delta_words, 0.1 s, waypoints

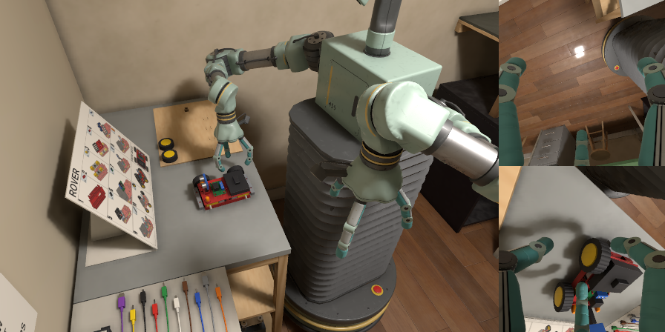R -74 764 879, 7 98 -16, 35 -17 -92, 81, tips 0 -49 147, 42 25 146, -42 24 146. L 194 512 416, 0 100 0, -41 0 91, 142, tips 0 82 147, 71 -41 147, -71 -41 147. Base. Camera 825, -2 67 74, 100 2 0

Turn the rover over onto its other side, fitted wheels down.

R right 2 up 44 near 8 tipaway 1 open 3t500498500i500500500m499501500 L near 1 tipaway 0 B500500500
